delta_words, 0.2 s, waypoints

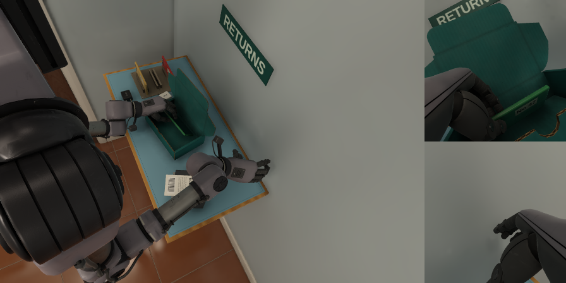R 240 737 371, 42 64 64, 89 -15 -43, 96, tips 15 -12 123, 26 105 124, 5 106 125, -16 106 122, -40 102 103. L -45 858 597, 63 77 9, -69 60 -40, 10, tips 15 -32 124, 21 -58 126, 5 -57 125, -12 -57 121, -30 -55 109. Base. Camera 912, 12 86 50, 99 -14 0

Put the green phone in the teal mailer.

R right 0 L left 1 up 1 near 2 tipnear 1 tipleft 2 open 20t500512500i501489500m500489501r499491500l497489500 B500500500
